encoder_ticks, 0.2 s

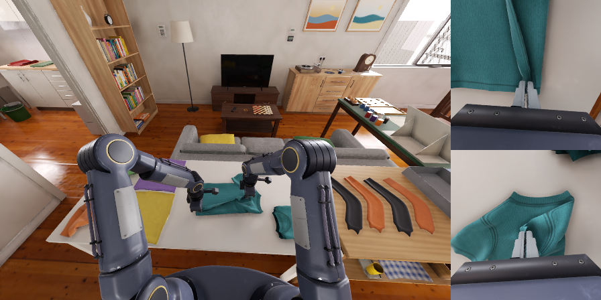R joints -22 55 -12 91 -15 40 113, 502 -87 882, 0 0 -100, -100 -6 0, 2. L joints 3 45 11 112 -51 37 -37, 421 155 872, 0 0 -100, -100 -6 0, 3. Torso joints 575. Base. Camera 58 5 1596, 75 4 -66, 5 -100 0
1803,2671,1907,3088,1878,2506,3329,2,2082,2558,2168,3324,1472,2464,1623,3,575,0,0,2048

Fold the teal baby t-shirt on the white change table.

1807,2686,1905,3085,1878,2491,3328,0,2080,2563,2164,3324,1467,2459,1627,6,575,0,0,2048
